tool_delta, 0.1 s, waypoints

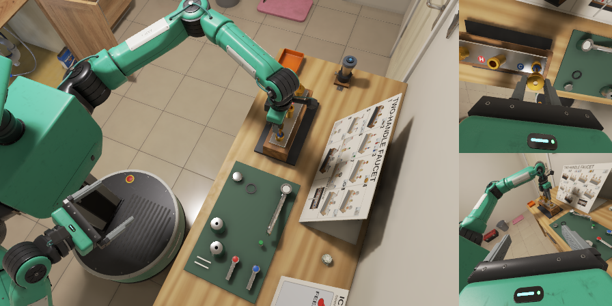R -337 757 248, 61 35 71, 68 23 -69, 110. L 89 960 571, 0 100 0, -39 0 -92, 36. Base. Camera 1937, -7 90 44, 100 7 0

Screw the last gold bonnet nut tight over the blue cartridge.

R500500500500500500500 L504500502500500500490 B499499500
